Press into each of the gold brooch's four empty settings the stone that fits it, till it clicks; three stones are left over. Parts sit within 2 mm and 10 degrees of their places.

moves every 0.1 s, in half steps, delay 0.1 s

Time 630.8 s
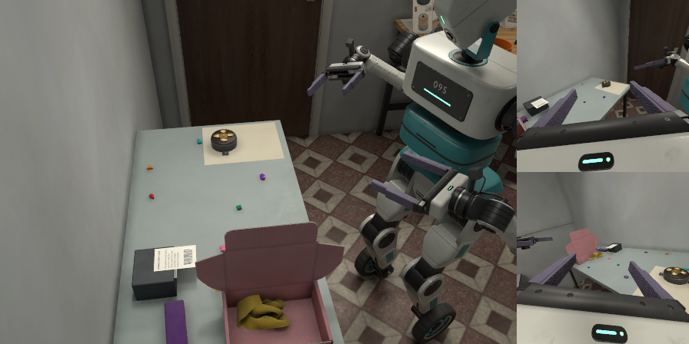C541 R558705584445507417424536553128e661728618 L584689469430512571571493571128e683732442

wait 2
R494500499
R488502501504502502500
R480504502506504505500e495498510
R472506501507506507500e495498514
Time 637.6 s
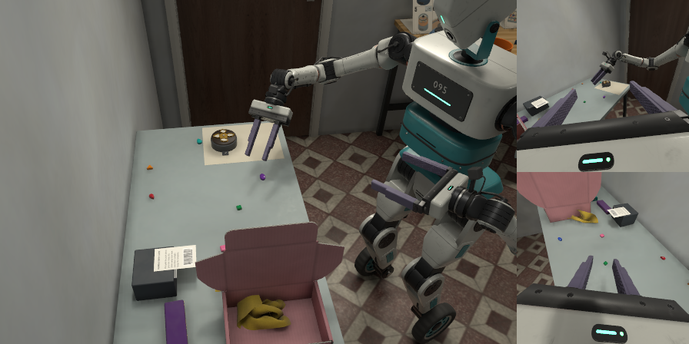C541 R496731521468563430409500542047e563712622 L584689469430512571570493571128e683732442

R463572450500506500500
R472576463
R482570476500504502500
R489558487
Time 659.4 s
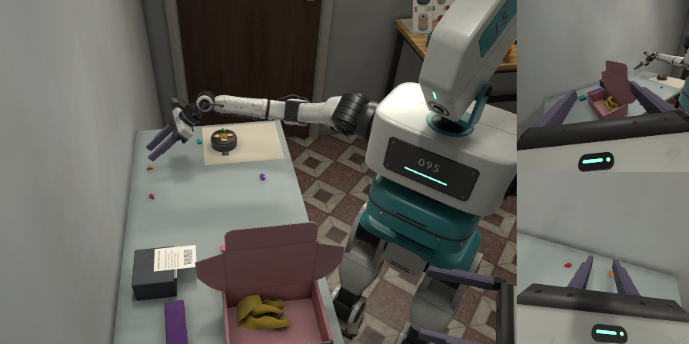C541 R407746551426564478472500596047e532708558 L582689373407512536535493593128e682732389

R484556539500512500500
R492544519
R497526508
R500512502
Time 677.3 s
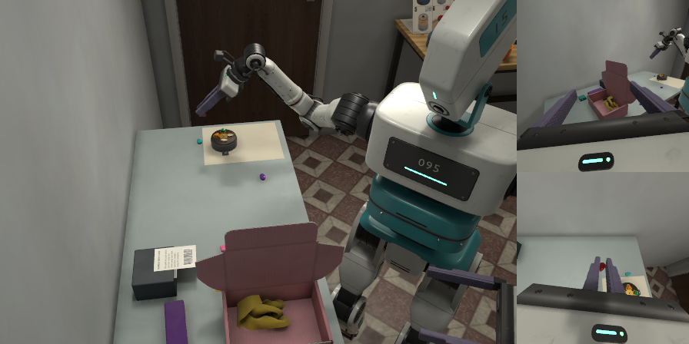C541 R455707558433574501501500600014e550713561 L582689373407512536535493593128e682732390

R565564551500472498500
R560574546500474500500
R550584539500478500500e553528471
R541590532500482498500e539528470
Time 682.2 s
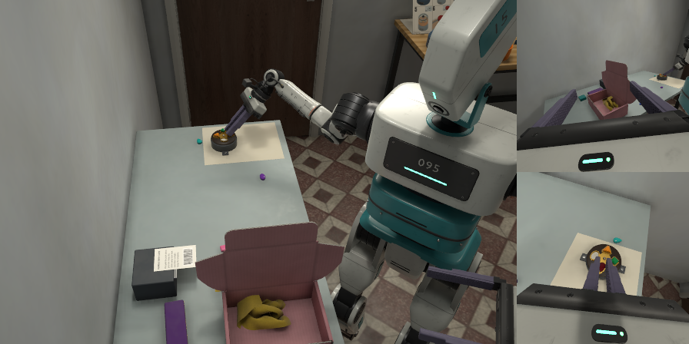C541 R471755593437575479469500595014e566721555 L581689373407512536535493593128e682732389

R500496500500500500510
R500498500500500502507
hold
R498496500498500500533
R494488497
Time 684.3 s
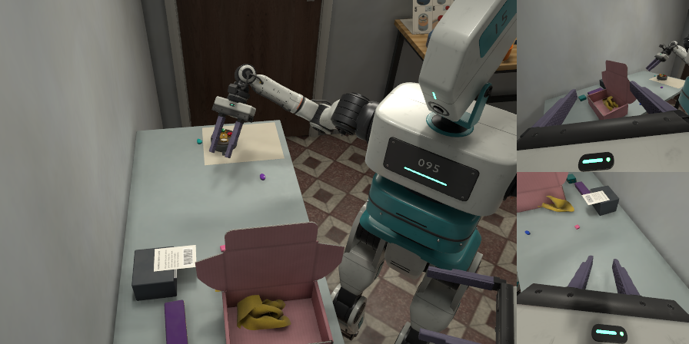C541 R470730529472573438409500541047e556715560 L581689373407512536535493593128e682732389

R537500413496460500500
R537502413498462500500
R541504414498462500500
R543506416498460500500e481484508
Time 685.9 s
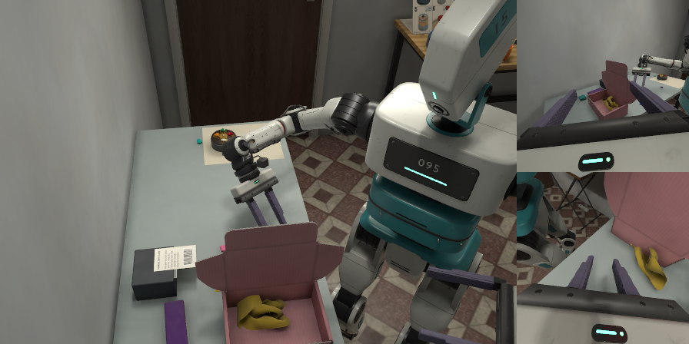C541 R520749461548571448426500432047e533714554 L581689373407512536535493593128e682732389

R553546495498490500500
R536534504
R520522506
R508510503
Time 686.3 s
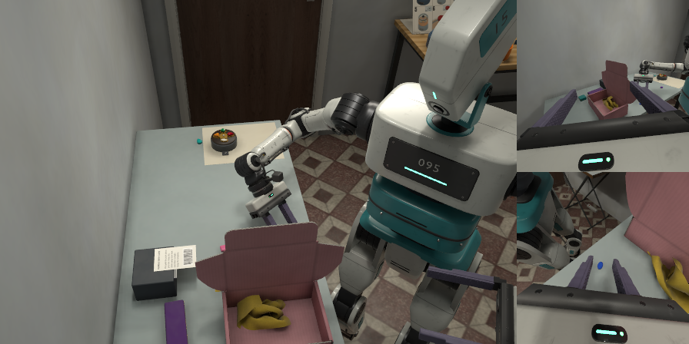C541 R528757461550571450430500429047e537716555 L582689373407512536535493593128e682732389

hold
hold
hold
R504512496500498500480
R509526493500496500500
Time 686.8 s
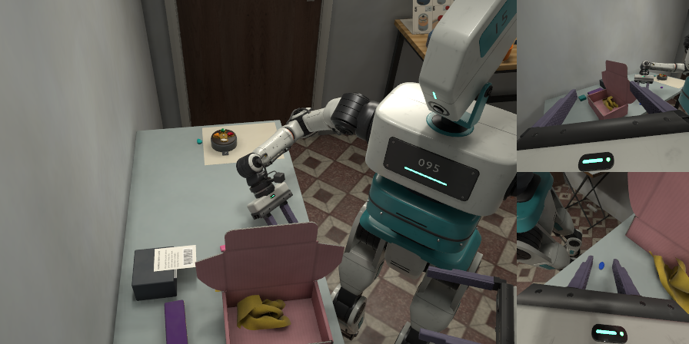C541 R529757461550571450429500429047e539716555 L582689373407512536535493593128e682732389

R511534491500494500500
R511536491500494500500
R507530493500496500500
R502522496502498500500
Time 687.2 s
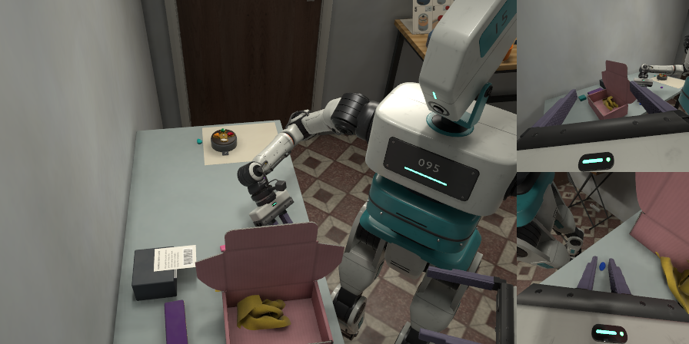C541 R531764459552570452432500426027e538718554 L581689373407512536535493593128e682732389

hold
hold
hold
R500498500
R500490502500498500500
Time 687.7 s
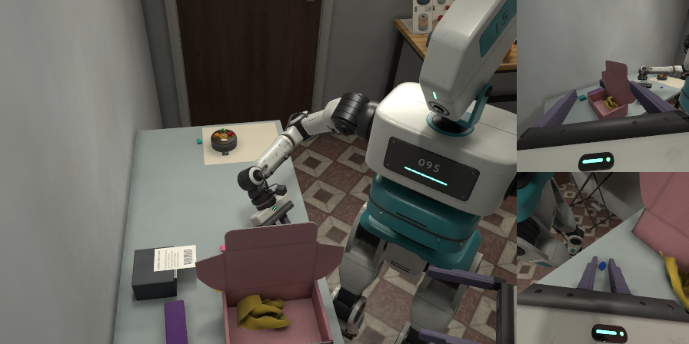C541 R531766459553571453433500426027e538718553 L582689373407512536535493593128e682732390

hold
hold
R500498500
R498498500500500500473
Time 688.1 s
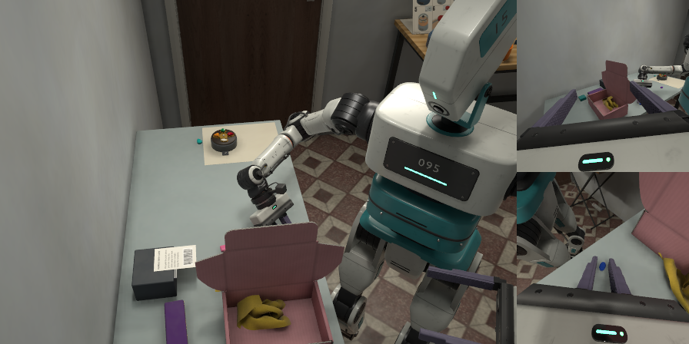C541 R531765459553571453434500425027e537718553 L582689373407512536535493593128e682732389

hold
hold
hold
hold
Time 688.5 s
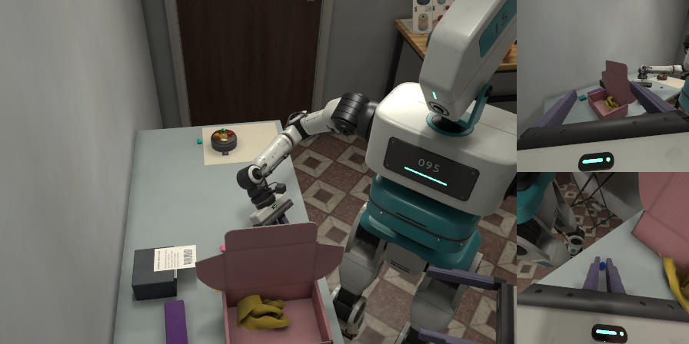C541 R531765459553571453434500425015e537718553 L582689373407512536535493593128e682732389

hold
R500498500
R500490500
R502480500
R502472500
R500476500
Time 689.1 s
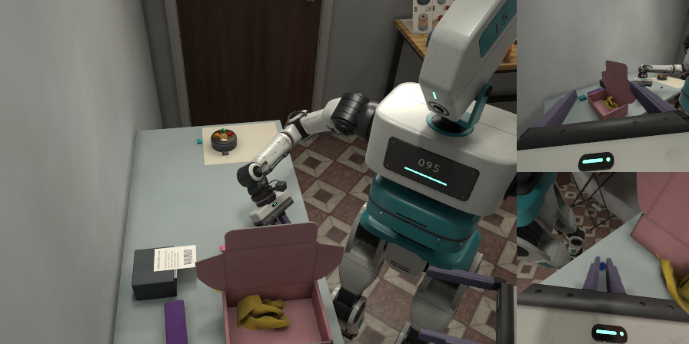C541 R531761459553571453434500425015e536717554 L582689373407512536535493593128e682732389

R500488500
hold
hold
R498484502500502500500
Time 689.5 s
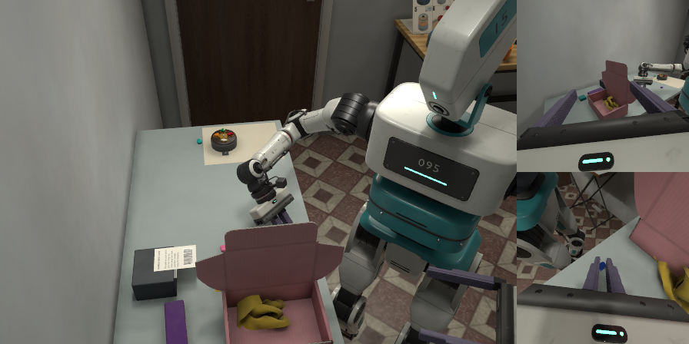C541 R531759459553571453434500425015e536716554 L582689373407512536535493593128e682732389

R495468508500506500500
R488456523500514500500
R480452536500524500500
R475456550500532500500
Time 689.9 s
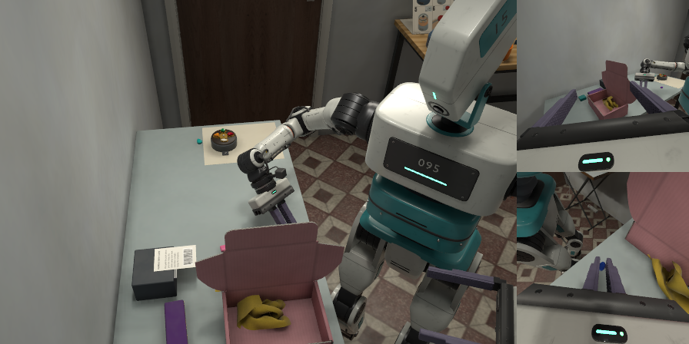C541 R529752462549571449428500431015e538715556 L581689373407512536535493593128e682732389

R472464558500536498500
R470472559500536498500
R468478559500536500500
R468482561500538500500e582502502
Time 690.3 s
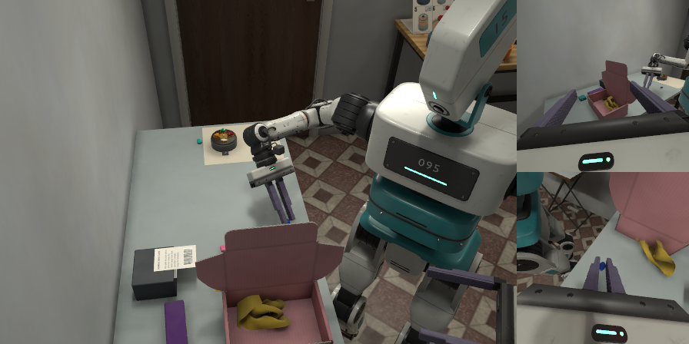C541 R523744475534571438412500452015e555712563 L582689373407512536535493593128e682732390

R468486561500538500500e578520484
R468490561500538498500e568516483
R466492559500538498500e559502490
R468492559500538500500e555494493
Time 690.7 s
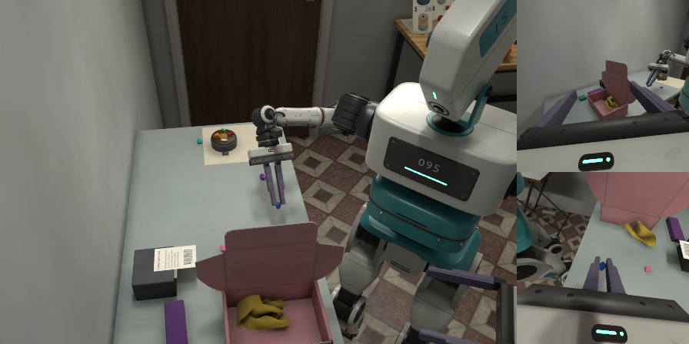C541 R515741490512570430401500483015e575714561 L581689373407512536535493593128e682732390

R468492561500538500500e551498489
R466494563500538500500e541518474
R466496561502538500500e533522471
R468498561502538500500e532512479
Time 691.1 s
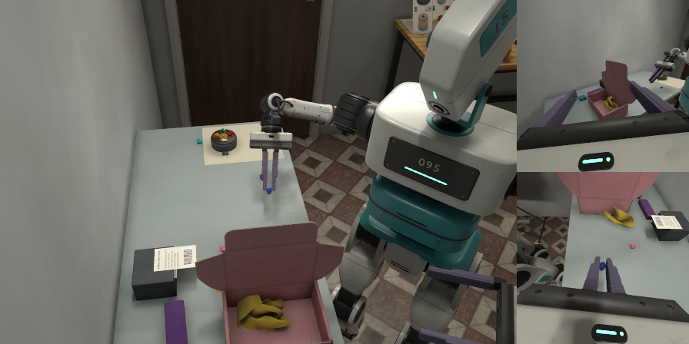C541 R508739502494570429400500509015e582715558 L582689373407512536535493593128e682731390

R468498561500538500500
R466498561500540500500
R466500563500540500500
R468500563500538500500
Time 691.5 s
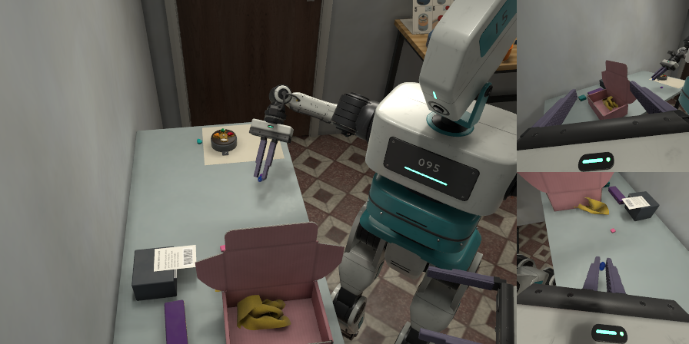C541 R501739515474571434407500537015e589716554 L581689373407512536535493593128e682732390

R468502563500538500500
R468502563502538500500
R468502563502538500500
R468504563500538500500
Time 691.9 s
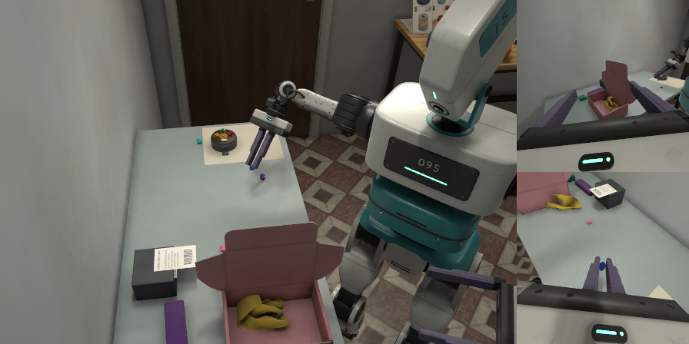C541 R494739529457571444421500562015e593716552 L582689373407512536535493593128e682732390

R468504563500540502500
R470504563502540500500
R470506563502538500500
R469508565500538500500e495514489
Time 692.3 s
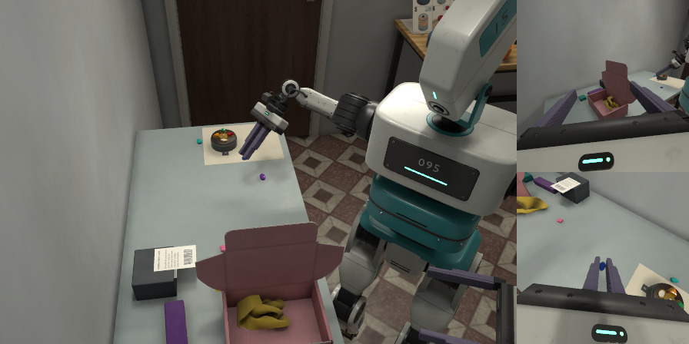C541 R487740543443571459443500582015e594717551 L582689373407512536535493593128e682732390

R469510565500540500500
R468510563502540500500
R468512563502538500500
R470514563500538500500
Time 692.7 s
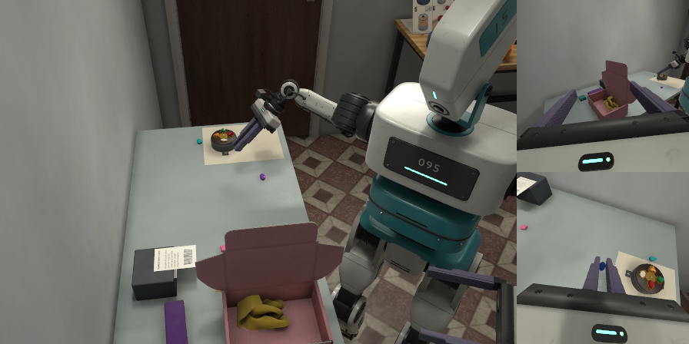C541 R480742557433571478469500595015e593719549 L582689373407512536535493593128e682732390

R472516559500536502500
R477518550502530502500
R482520540502524500500
R487520527500516500500
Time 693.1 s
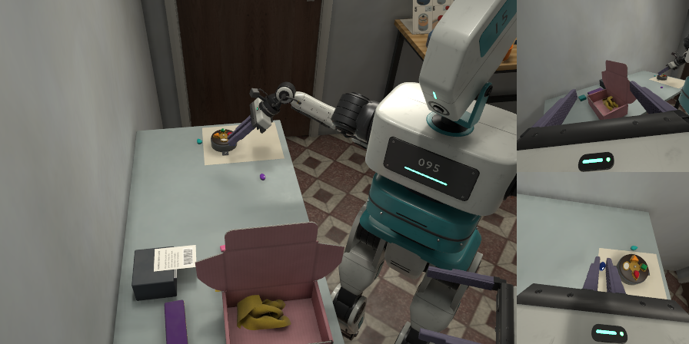C541 R475746569429571495492500600015e590722548 L582689373407512536535493593128e682732390

R495518514500510500500
R497510506
hold
hold
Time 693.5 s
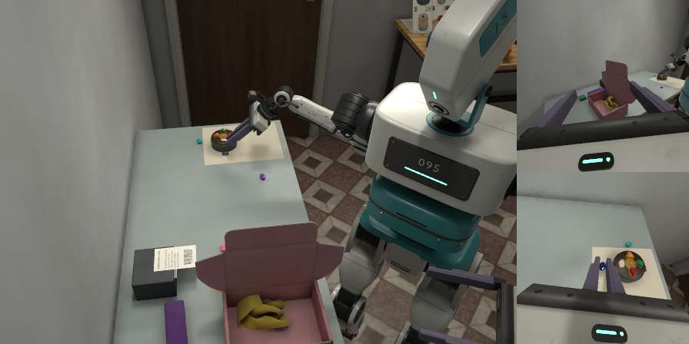C541 R473749572429571499499500600015e588724547 L582689373407512536535493593128e682732390

hold
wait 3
R495500512
R490500523
R482500536
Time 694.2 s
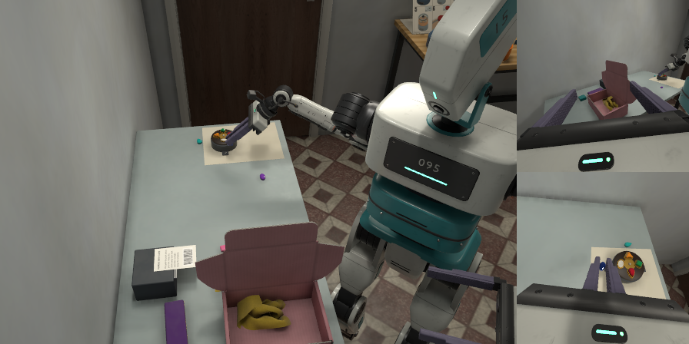C541 R473749573429571499499500600015e588723547 L582689373407512536535493593128e682732390

R479502544
R479504544
R484506539502502500500e475498512
R487510529
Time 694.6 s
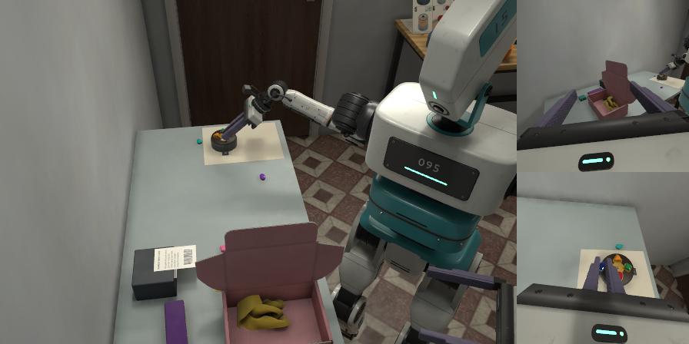C541 R468750583429571499499500600015e581721552 L582689373407512536535493593128e682732390

R490512519
R495514512
R498512504
R500512500
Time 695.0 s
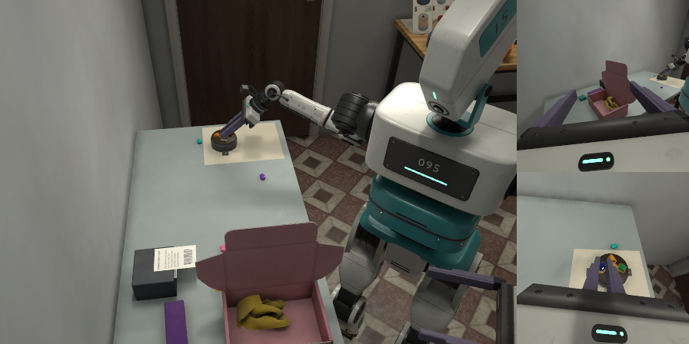C541 R466753586429571500499500600015e579722553 L582689373407512536535493593128e682732390

R500512500
R500510500
R502510498
hold
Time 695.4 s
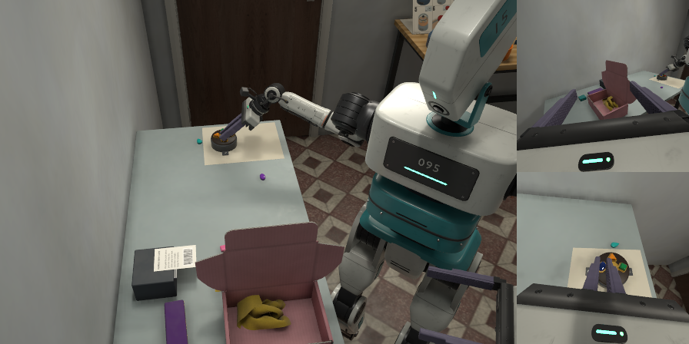C541 R466754586429570500499499600015e579722552 L582689373407512536535493593128e682732390

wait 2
R502512500
R502516500
R500520500
R500524500
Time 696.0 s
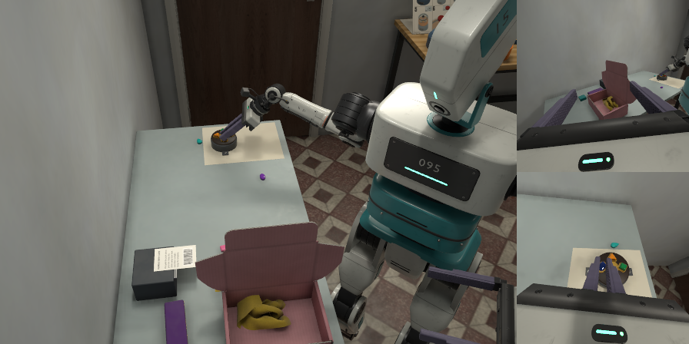C541 R466754586428570500499499600015e580723552 L582689373407512536535493593128e682732390

R502528500
hold
R502528498
hold
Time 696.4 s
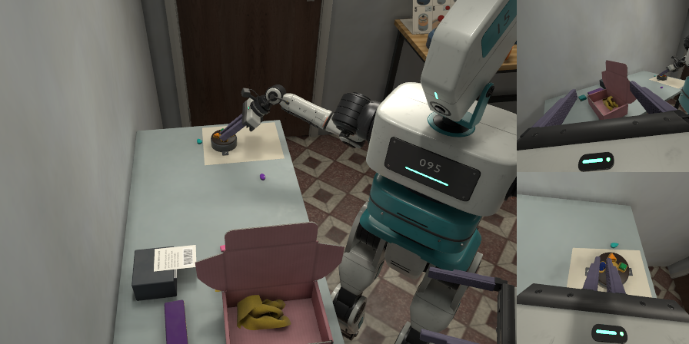C541 R466755586427569500499499600015e580723551 L582689373407512536535493593128e682732390

hold
R500516498
R500506498
R500500498
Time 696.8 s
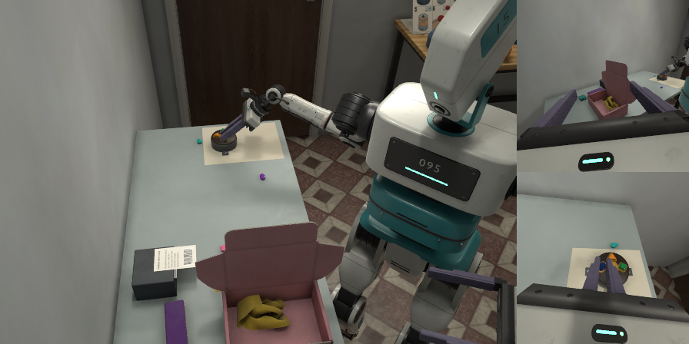C541 R466755586428570500500499600015e580723552 L582689373407512536535493593128e682732390

R500496498
hold
hold
R500498498498500500510
R502500498498500500507
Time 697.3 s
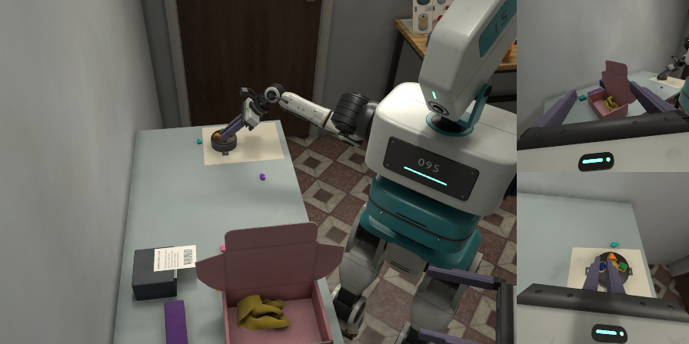C541 R466755586429571500500499600015e579722552 L581689373407512536535493593128e682732389

hold
R502498500500500500540
R500484500500500500540
R502466500500500500540
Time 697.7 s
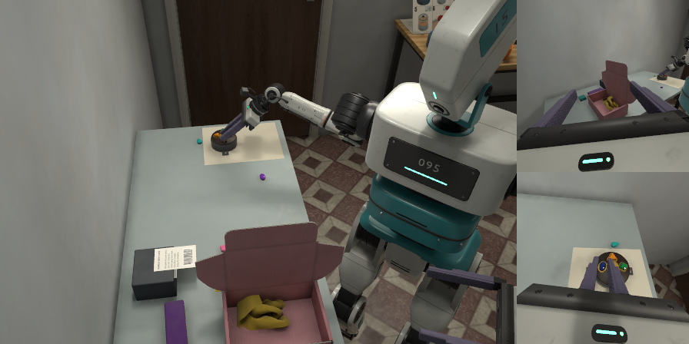C541 R467753586429571500500500600022e580722553 L581689373407512536535493593128e682732390

R508444501500500502540e505488513
R518428502500500504540e511484513
R524414500500498504534e519476516
R530408499500500504500e520470518
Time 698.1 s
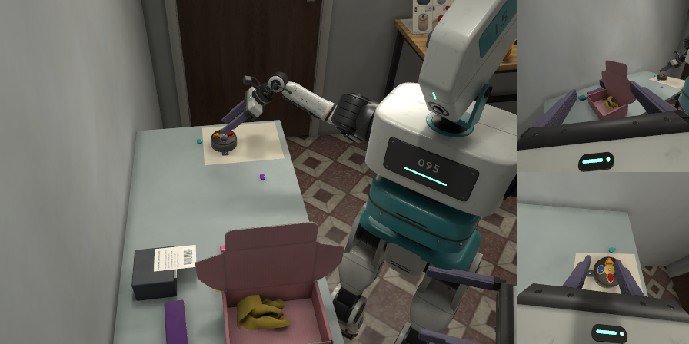C541 R470738586428569500499500600070e582718556 L581689373407512536535493593128e682732389

R528418499500500504500e517474516
R522434500e503488508
R512456501e490502501
R506474501e488506499
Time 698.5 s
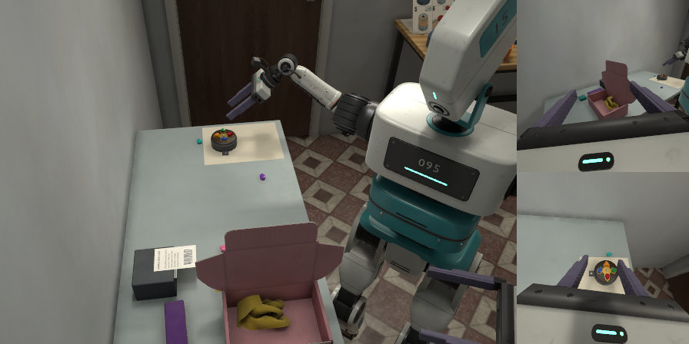C541 R475724586427568500500500600070e584714558 L582689373407512536535493593128e682732389

R502488500
hold
R500500500
hold
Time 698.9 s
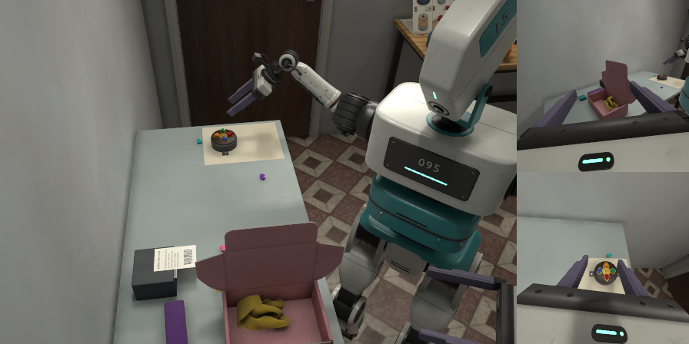C541 R475722586427568500499500600070e583715558 L582689373407512536535493593128e682732390

hold
hold
hold
hold
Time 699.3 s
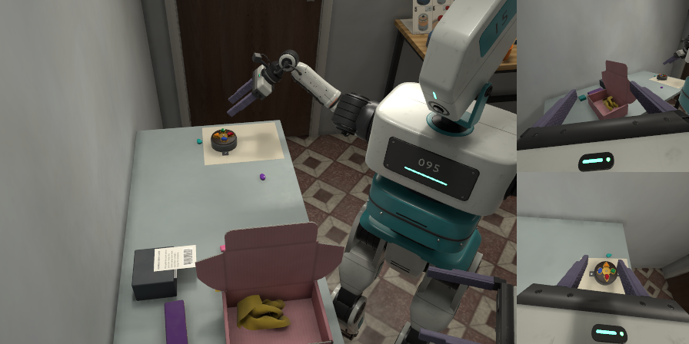C541 R475722586427568500499500600070e583715558 L582689373407512536535493593128e682732390

hold
hold
hold
hold
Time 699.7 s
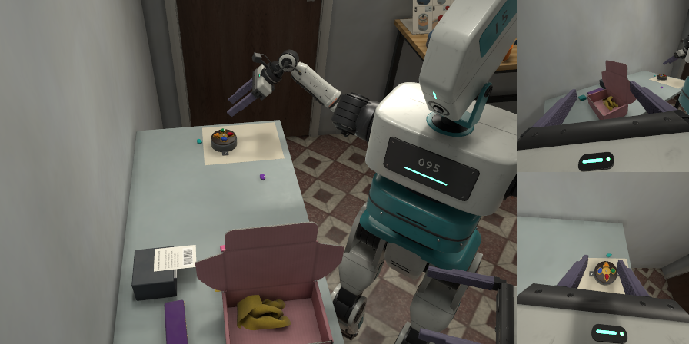C541 R475722586427568500499500600070e583715558 L582689373407512536535493593128e682732390

done
